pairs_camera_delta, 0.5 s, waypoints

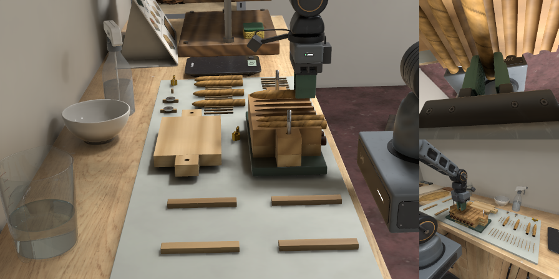R 190 -99 1271, 3 92 40, 1 -40 92, 17. Base. Camera 557, -3 -92 -40

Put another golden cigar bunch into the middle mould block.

position x=+13 y=+37 z=-5 rotation rx=-0.4 ry=+0.1 rz=-0.2 grip=-3 | base forward=+0 left=+0 turn_left=+0.0
